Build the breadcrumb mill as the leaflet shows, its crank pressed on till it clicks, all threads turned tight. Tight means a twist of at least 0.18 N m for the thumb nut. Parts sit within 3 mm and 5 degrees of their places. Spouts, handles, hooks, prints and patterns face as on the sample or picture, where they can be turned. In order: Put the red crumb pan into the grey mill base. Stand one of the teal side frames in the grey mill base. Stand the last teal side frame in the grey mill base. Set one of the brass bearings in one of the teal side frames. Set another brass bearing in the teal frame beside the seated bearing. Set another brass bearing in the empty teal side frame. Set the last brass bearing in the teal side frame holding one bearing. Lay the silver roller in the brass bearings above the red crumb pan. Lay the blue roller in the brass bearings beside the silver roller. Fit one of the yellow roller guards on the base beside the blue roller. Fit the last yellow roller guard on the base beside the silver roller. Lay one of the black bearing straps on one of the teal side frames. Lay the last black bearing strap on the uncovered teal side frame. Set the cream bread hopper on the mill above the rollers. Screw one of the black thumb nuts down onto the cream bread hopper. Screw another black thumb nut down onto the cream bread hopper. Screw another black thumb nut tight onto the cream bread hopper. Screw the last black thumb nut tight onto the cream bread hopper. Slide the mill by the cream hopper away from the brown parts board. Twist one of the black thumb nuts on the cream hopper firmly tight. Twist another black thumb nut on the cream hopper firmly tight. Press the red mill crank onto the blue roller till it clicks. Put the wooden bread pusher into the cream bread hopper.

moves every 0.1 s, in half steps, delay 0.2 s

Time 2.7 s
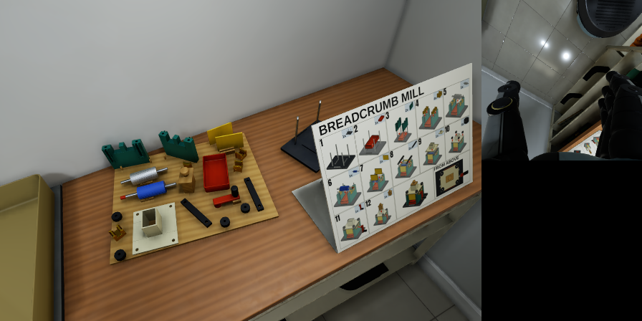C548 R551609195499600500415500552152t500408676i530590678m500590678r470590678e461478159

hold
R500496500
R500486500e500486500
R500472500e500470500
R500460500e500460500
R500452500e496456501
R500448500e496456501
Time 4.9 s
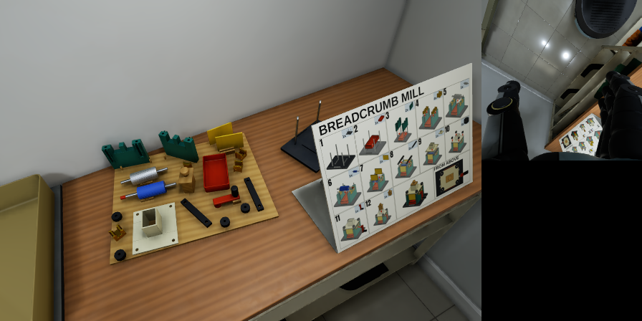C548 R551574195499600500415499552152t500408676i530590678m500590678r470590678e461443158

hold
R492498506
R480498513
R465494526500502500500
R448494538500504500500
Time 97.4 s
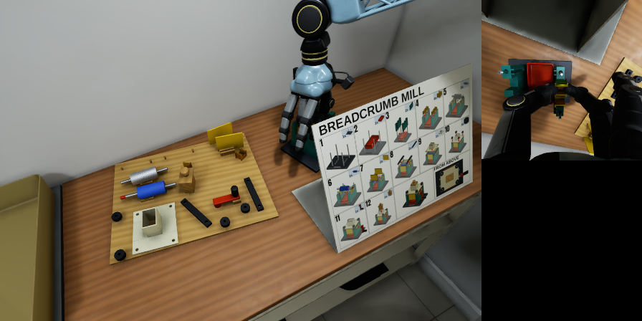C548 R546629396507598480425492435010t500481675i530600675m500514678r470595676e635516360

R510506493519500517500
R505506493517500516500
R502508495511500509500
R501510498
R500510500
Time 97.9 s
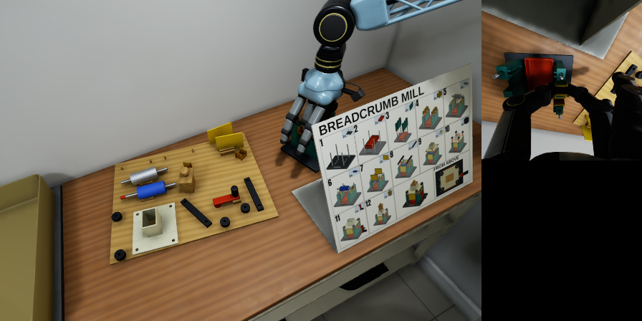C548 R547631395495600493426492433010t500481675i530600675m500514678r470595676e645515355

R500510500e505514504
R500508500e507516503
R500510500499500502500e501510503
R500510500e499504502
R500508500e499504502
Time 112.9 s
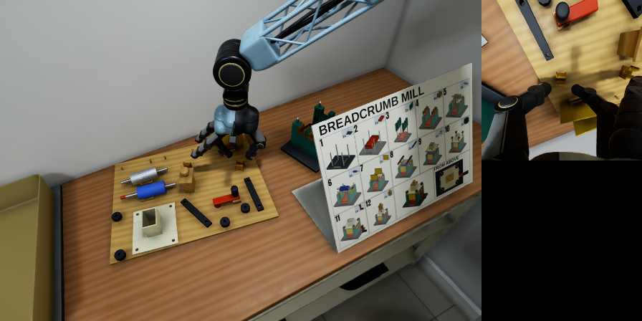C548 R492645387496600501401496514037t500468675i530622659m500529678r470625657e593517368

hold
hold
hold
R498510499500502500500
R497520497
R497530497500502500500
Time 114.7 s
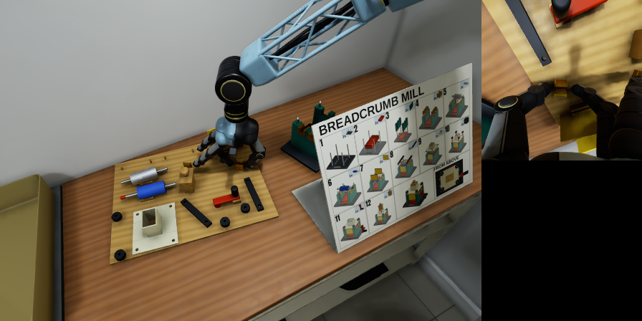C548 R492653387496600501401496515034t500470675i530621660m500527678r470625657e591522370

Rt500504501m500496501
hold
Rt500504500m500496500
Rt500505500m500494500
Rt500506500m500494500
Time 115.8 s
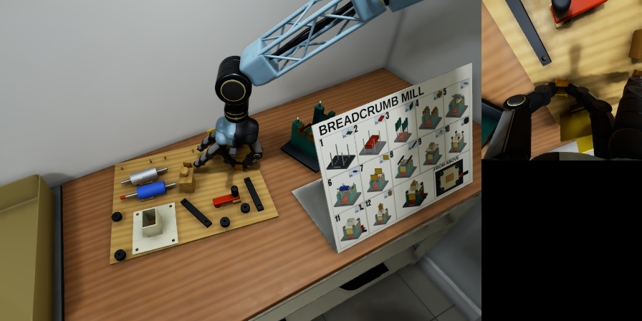C548 R492653387496600501401496515013t500480676i530620661m500516679r470624657e591522370

Rt500519492i500492506m500472486r500492506
Ri500492506m500473487r500492506
Ri500492505r500492505
Ri500495503r500492505
Rr500492505
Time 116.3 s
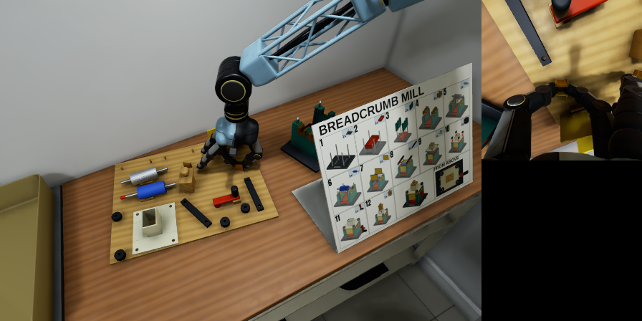C548 R492653387496600501401496515009t500482675i530611668m500514677r470612667e591522370

R500500500i500496502r500492505
R500490500i500495503r500492505
R500476500i500495503r500493504
R503452499500502500500i500495502e514476493
R507432499499506502500
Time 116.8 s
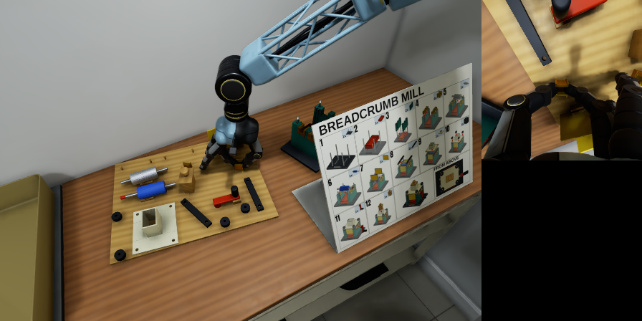C548 R492652387496600501401496515009t500481675i530603673m500514677r470600674e591522370

R522418501497518501500
R539414500497530501500i500496502r500499500e546436474
R557430499496544500500
R572452501493554501500
R580472502494560504500r500498501e564452469
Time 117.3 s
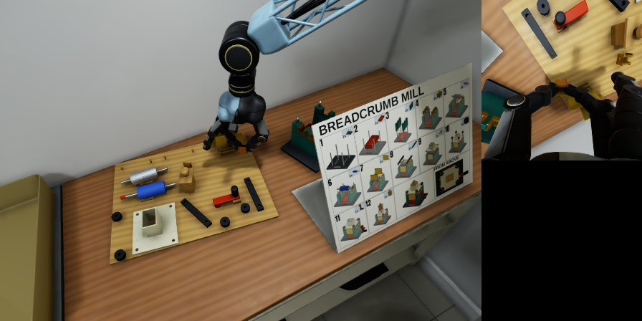C548 R498633387495600501405495532009t500481675i530597675m500514677r470597676e599509365

R583482500494564504500e567456468
R585486500494566504500e564456465
R583484504494566504500e556454461
R581486510496564505500e553456460
R577484519498564505500e546460461
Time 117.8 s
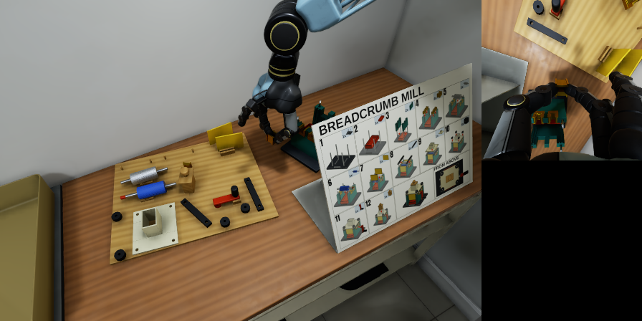C548 R519626387491600500439495579009t500481675i530595676m500514677r470595677e615495356

R572486530498564505500e538464462
R568486539498566505500e530468467
R564486548498566505500e521472472
R560484557499564506500e513474475
R556484562502564505500e505474478
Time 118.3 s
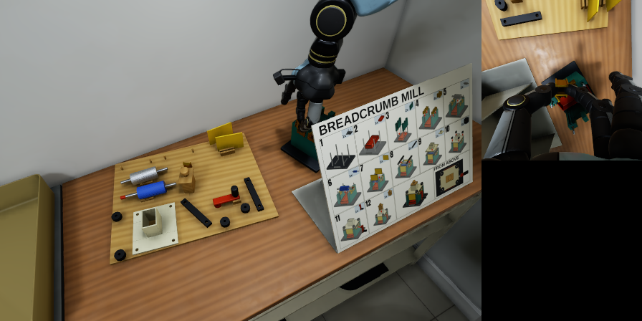C548 R541622396487599505503496600009t500481675i530595676m500514677r470595677e628483344

R555486564502564505500e497476481
R554488561502562505500e492478483
R549494557505558504500e487482490
R543504547504548502500
R531516538504538502500
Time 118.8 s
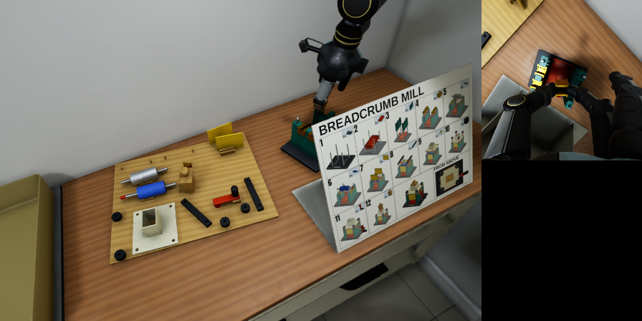C548 R555619411487598513554496584009t500482675i530595676m500514677r470595677e629479340

R520528524502524501500
R509534510502512501500
R504528502
R500516500
R500506500
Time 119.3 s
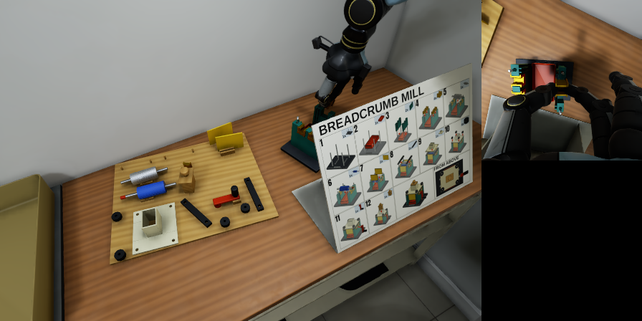C548 R561625419489598518574496567009t500482675i530595676m500514677r470595677e625479342

R500502500
hold
hold
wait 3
R500500500501502498500
R500500500503504499500
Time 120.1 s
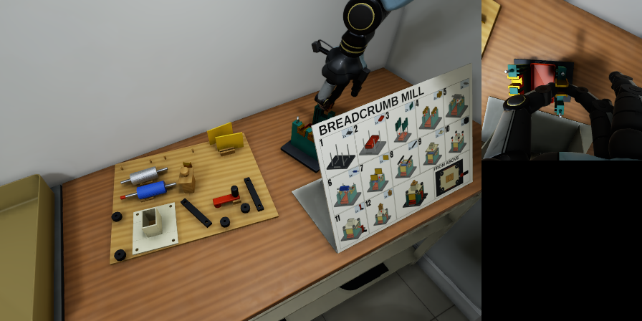C548 R561627419489598518574496567009t500482675i530595676m500514677r470595677e624479343

R500500500503502497500
R502502501503502497500
R500504500
R500506500
R501508498e503506503
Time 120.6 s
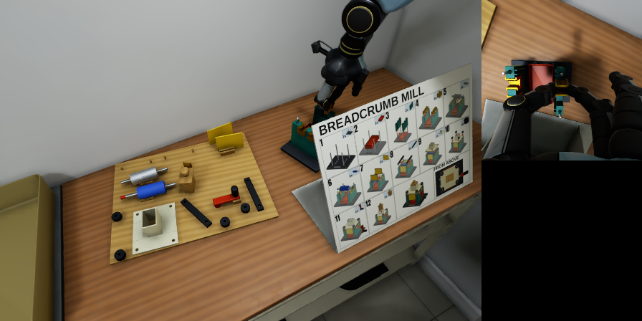C548 R561627419491597521575493565009t500482675i530595676m500514677r470595677e620478343

R501508498e503506503
R501506498e501504503
R503502497
R503502497495500496500
R499502502488500488500
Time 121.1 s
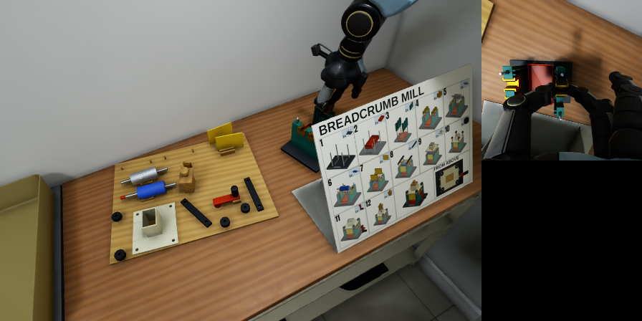C548 R561629419491597521575493565009t500482675i530595676m500514677r470595677e620479344

R493506506483500484500
R492508508481500483500
R495508507483500484500
R496508505
R497510501497500497500
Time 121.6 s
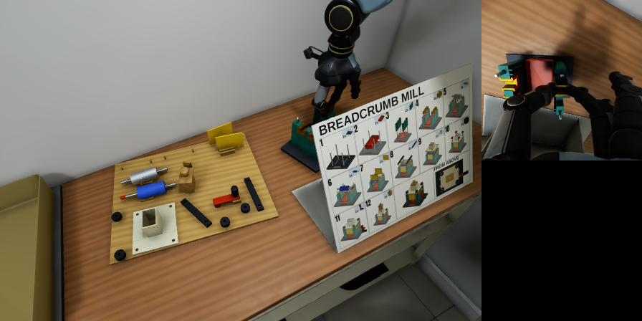C548 R561631419503600508575493566009t500482675i530595676m500514677r470595677e616484348

R501508498e502510505
R501508498
R500510500m500474488
R500508500
R500510500
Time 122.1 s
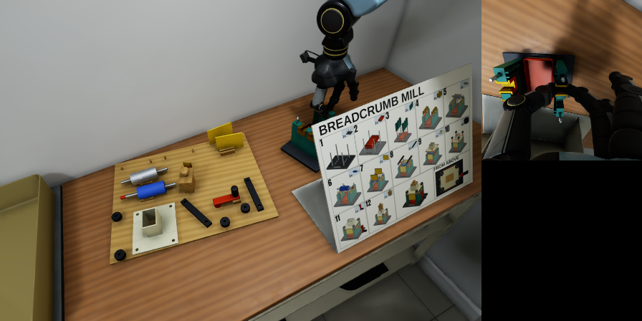C548 R561633420506600505574492566009t500482675i530595676m500514677r470595677e614488352

R500510500
R500510500
R500508500
hold
R500500500
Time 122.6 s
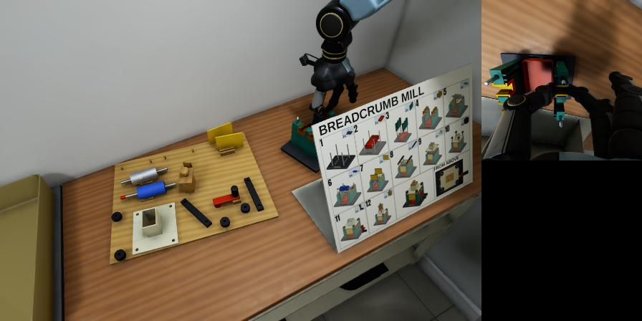C548 R560635420506600505574492566009t500482675i530595676m500514677r470595677e614488352

hold
hold
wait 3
Rt500509497m500486495
Rt500499500m500499500
Rm500501500
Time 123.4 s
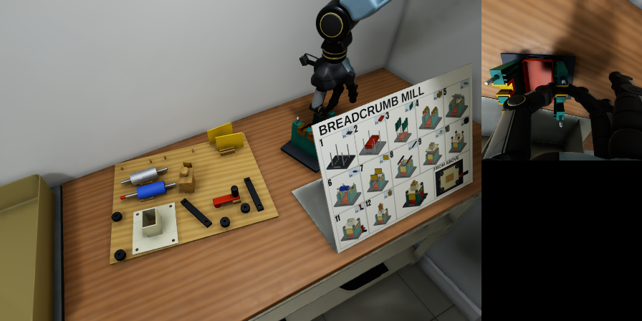C548 R560635420506600505574492566009t500482675i530595676m500514677r470595677e614488352

hold
Rt500500499m500500499
Rt500499500m500500499
Rt500495500i500502499m500504500r500502499
Rt500490500i500515491m500511500r500516491
Rt500486500i500517491m500515500r500521488
Rt500492500i500516490m500510500r500520487
Rt500497500i500516489m500504500r500515489
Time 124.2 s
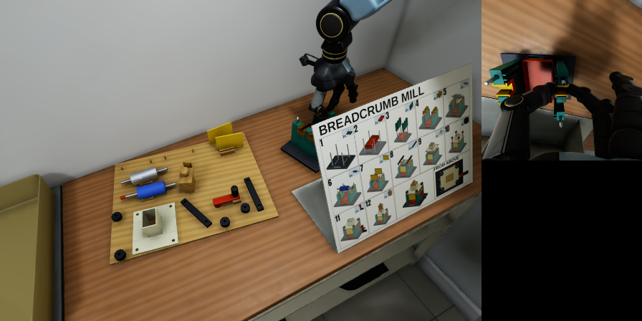C548 R560635420506600505574492566021t500476675i530598675m500520678r470598675e614488352

Ri500512490r500510492
Ri500510492m500499500r500507494
Ri500504496r500504496
Ri500503497
R501498498i500505496
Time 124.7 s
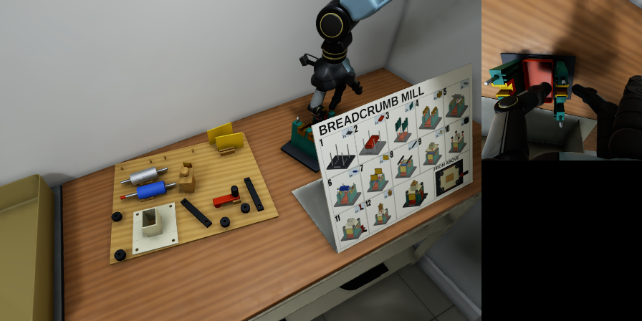C548 R560635420506600505574492566038t500468676i530620661m500530678r470622659e614488352

R501492498
R500484500r500501500
R498468499
R493446497500502500500
R475432491500506500500e495464476
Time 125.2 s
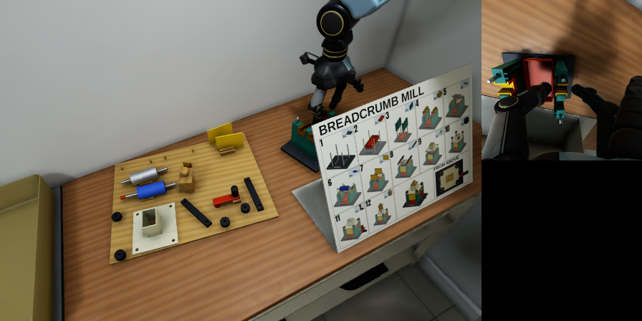C548 R560633420506600505574492566038t500469676i530623659m500529678r470625656e614486351

R449432486500512500500
R422448479497518501500
R394470468497524501500e433486499
R378492464497528501500e421498507
R374510464499528502500e414508512
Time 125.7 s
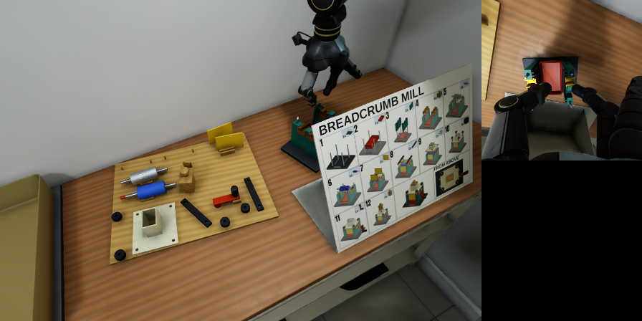C548 R548617416505600504581493558037t500469676i530623658m500529678r470625657e605478346

R375520462500528500500e411514513
R377522461500528500500e411518513
R376520463499528502500e410520511
R376520463499528502500e410524506
R375520462499528502500e409528504
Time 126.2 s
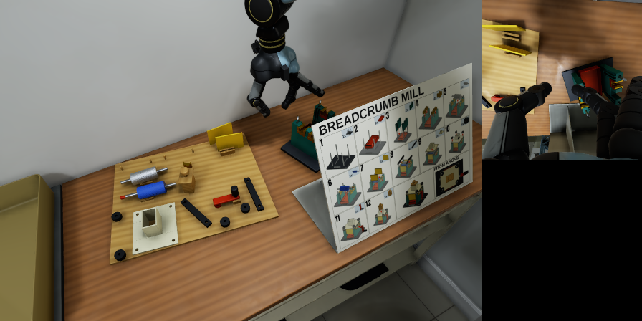C548 R517620407506600502593493536037t500469676i530623658m500529678r470625657e585481349

R375520462501528503500e409528499
R376522463501528503500e408530496
R376522463499528502500e407536494
R378528464499528502500e409542493
R383536464501528503500e410546491
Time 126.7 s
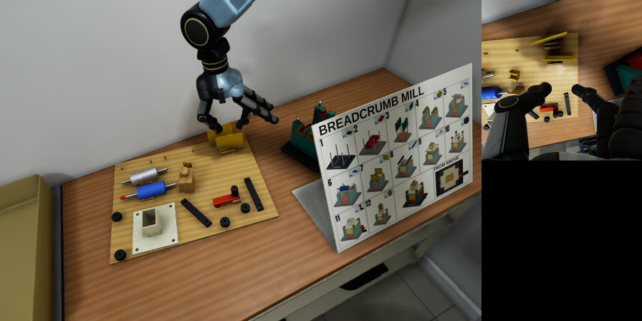C548 R483626397505600500599495510037t500469676i530623658m500529678r470625657e560488350

R400544469501524503500e412544485
R423552477501518503500e415536475
R450552485502510501500e427526472
R474544491502504501500e447518477
R490532498e468510484
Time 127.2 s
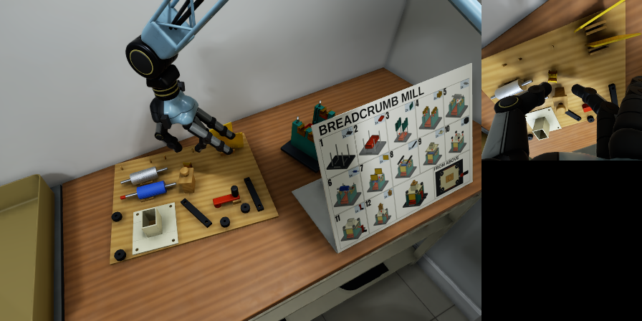C548 R455637388505600499599495486037t500469676i530623658m500529678r470625657e535500346

R500522500e481504489
R502512501e490500493
hold
hold
R500500500
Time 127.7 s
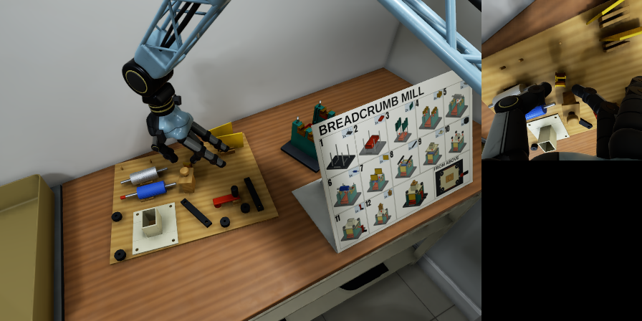C548 R451645387504600499599495484037t500469676i530623658m500529678r470625657e526503342

hold
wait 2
R502508501
R502520501e485508494
R502532501e476512490
R500534500
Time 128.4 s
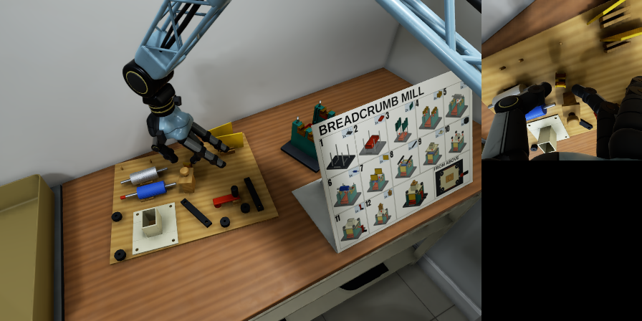C548 R451646387504600499599496484037t500469676i530623658m500529678r470625657e525504342

R501526503
R502518501
R500508500
hold
hold
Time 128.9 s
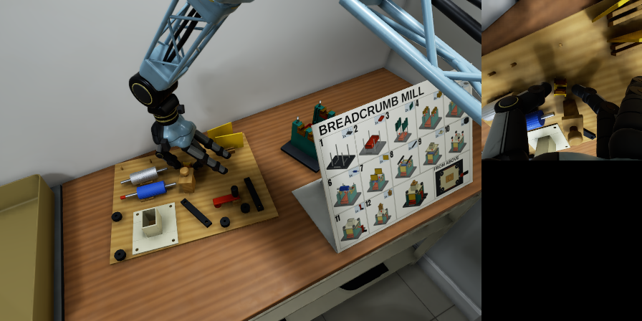C548 R452653388504600499599496484037t500469676i530623658m500529678r470625657e522508341

R500498500500498500500
hold
hold
Rt500501500m500499500
Rt500504500m500496500
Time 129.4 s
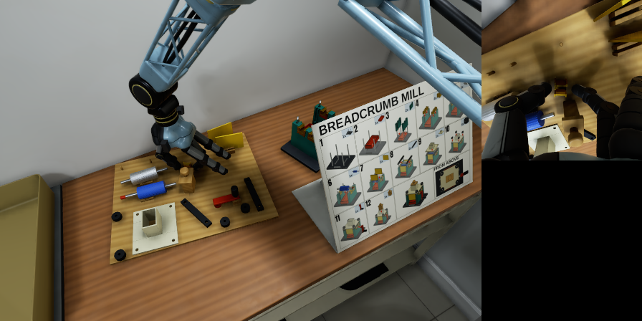C548 R451653387504600499599496485037t500469676i530623658m500529678r470625657e522508341

hold
Rt500504500m500496500
Rt500504500m500496500
R500502500t500504500m500496500
Rt500504500m500496500
Rt500504500m500496500
Rt500504500m500496500
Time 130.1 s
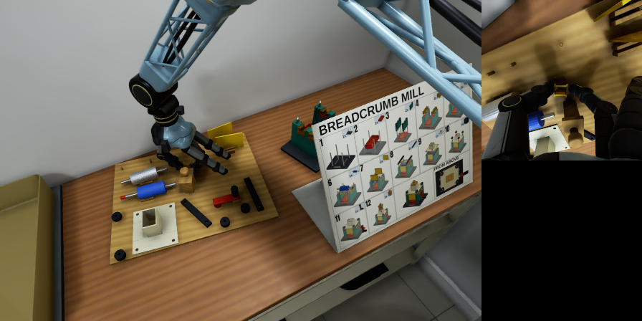C548 R451654387504600499599496485025t500475675i530623658m500523678r470625657e522508341

Rt500504500m500496500
Rt500504500m500496500
Rt500504500m500496500
Rt500501500i500501499m500497499
Rt500506498i500498501m500489496r500497503
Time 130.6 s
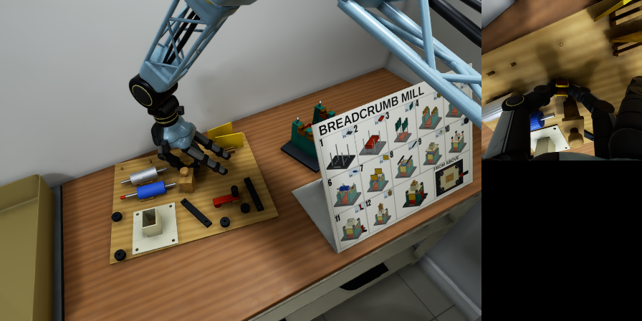C548 R451653387504600499599496485015t500480676i530623658m500518678r470625657e522508341

Rt500511495i500494505m500482492r500493506
Rt500513494i500492506m500480491r500491508
Rt500514494i500493505m500480491r500492507
Rt500513495i500495503r500492506
Ri500499501r500492506
Ri500501499r500494504
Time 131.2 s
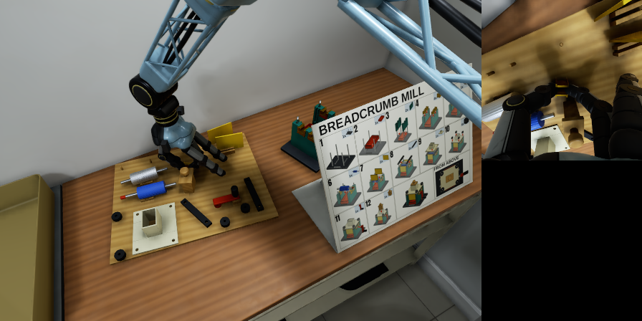C548 R451654387504600499599496485011t500481675i530609670m500516677r470616665e522508341

Rr500494504
Rr500497502
Ri500503498r500497502
hold
hold
hold
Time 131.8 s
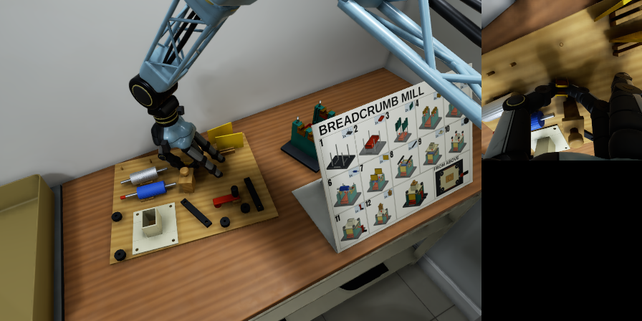C548 R451654387504600499599496485011t500481675i530604673m500516677r470606672e522508341

hold
R502488501
R504476500
R518468504500496500500
R538468508498492499500
R567464516496486500500t500514494m500478490
R593458521496482500500t500516494m500475489e578452521
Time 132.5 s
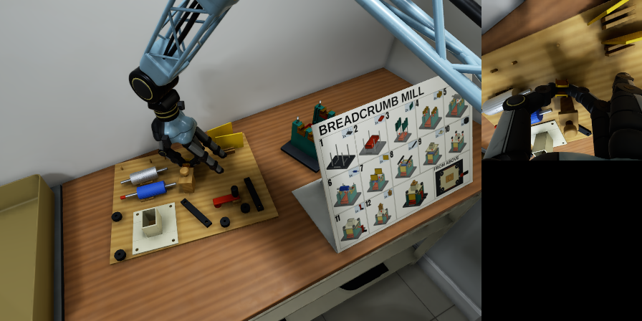C548 R454649388504600499599495487011t500481675i530604673m500516677r470606672e524505341

R613454526494476499500t500517493m500474488e594450524
R623452528492474499500e600450522
R625450529491474500500e601452518
R627450530492472499500e601456514
R627450530492472499500e597462508
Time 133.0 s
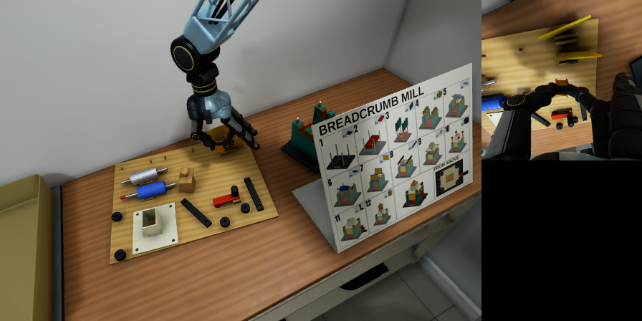C548 R485636395505600495599496510010t500482675i530605672m500515677r470606672e550489346

R625452529493474497500e593464502
R628452528493474497500e590468498
R625450529493472497500e588470495
R627450530493472497500e582472492
R624452531493474497500e578474491
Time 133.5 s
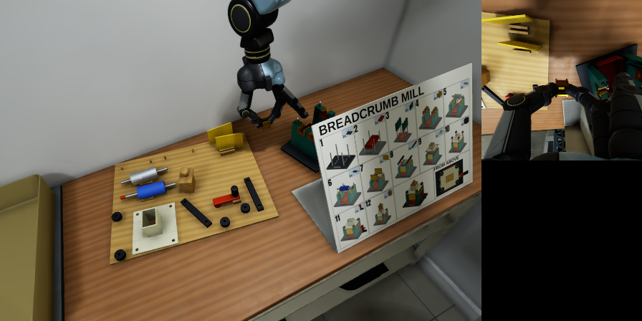C548 R519622402508599491593496536010t500482675i530605672m500515677r470606672e575479346

R627454530493474495500e573478488
R626462527493472495500e568484489
R619478526493474495500e562494494
R610502524493478495500e551506503
R583534519495482496500e535520515
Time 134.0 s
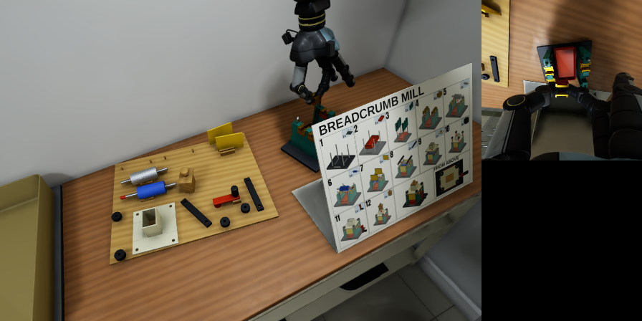C548 R550612409513598488582496557010t500482675i530605672m500515677r470606672e592473343

R553556513497488497500e518530523
R525558507499494497500e505530524
R510550502e498526519
R502532501
R500520500
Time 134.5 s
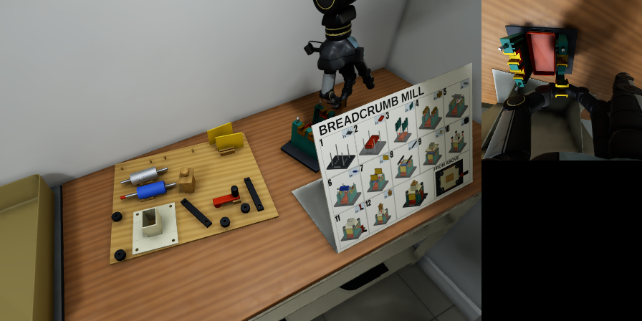C548 R567624413517598486575496566010t500482675i530605672m500515677r470606672e601480348

hold
hold
hold
R498500499
hold
hold
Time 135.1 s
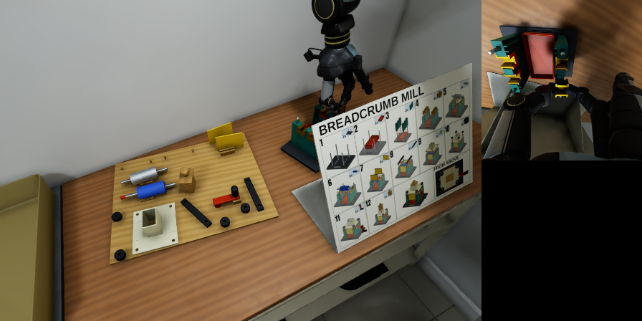C548 R567626413517598487575496566010t500482675i530605672m500515677r470606672e600481349

hold
R500500500502498501500
R498502499503498499500
R498504499503498497500
R498504499503496497500
R500504500
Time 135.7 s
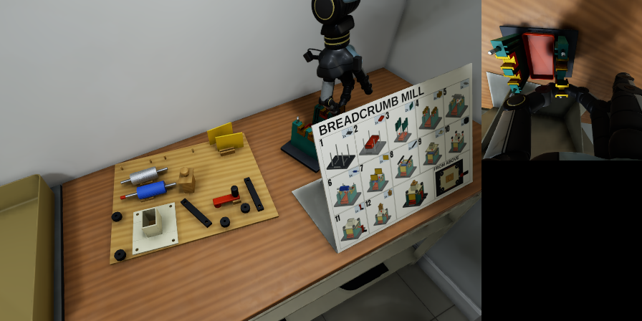C548 R566627413518598488574495567010t500482675i530605672m500515677r470606672e599481349

R500504500
R500506500
R497506501
R497506501
R497504503
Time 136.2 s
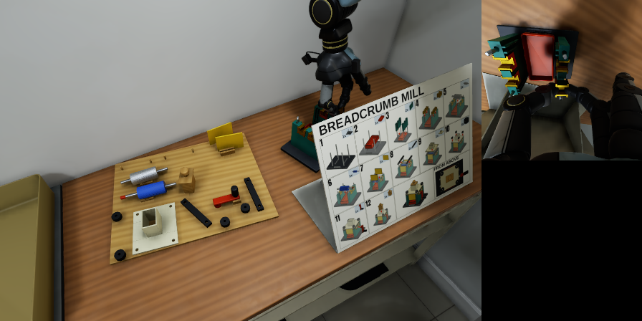C548 R566629413519598490573493568010t500482675i530605672m500515677r470606672e598481349

R499502502505500504500
R501502498513500510500
R504504495517500516500
R505506493519500517500
R505510493517500516500e530480481
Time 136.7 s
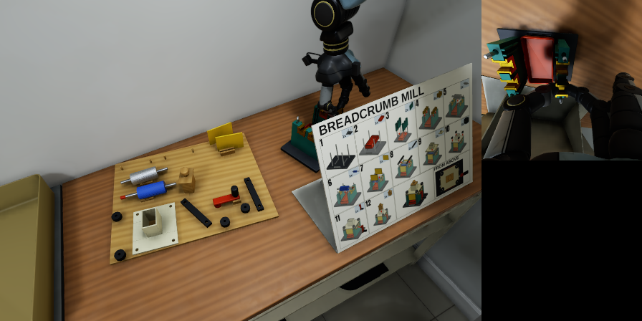C548 R566630413516599494573493568010t500482675i530605672m500515677r470606672e599480348

R503508497510500511500e522490490
R501508498e509500500
R500510500e500504504
R500510500e499506506
R500508500e499506506
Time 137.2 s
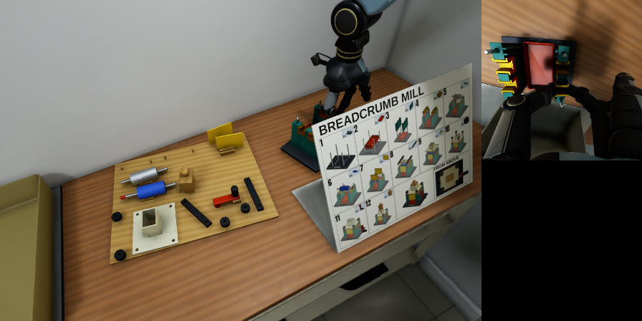C548 R567632412505600505574493567010t500482675i530605672m500515677r470606672e605476345

R500510500e498506504
R500510500e498506504
R500508500e498506504
R500508500e498504505
R500508500e498504505
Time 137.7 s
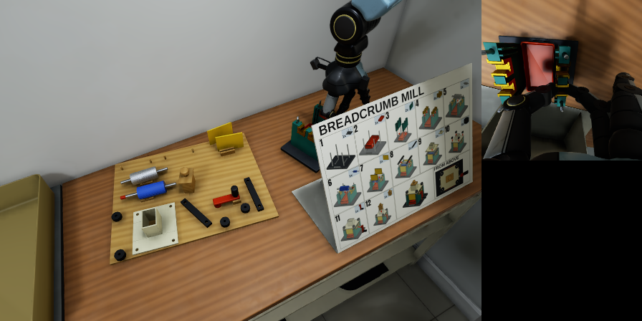C548 R567635412505600505574493567010t500482675i530605672m500515677r470606672e604478346

R500510500e498506504
R500500500e498500499
hold
hold
hold
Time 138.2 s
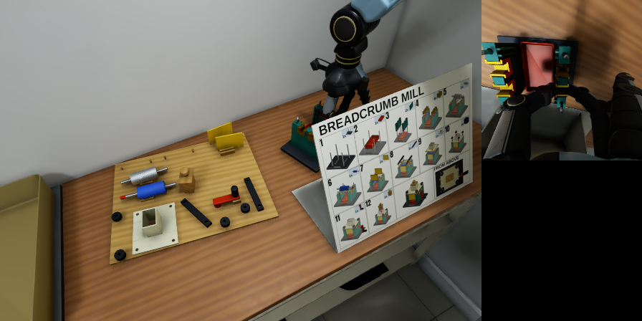C548 R567635412505600505574493567010t500482675i530605672m500515677r470606672e604478346

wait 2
Rt500509496i500502499m500485494
Rt500501500i500501500m500498500
Rt500499500m500501500
hold
Rt500499500
Rm500500499
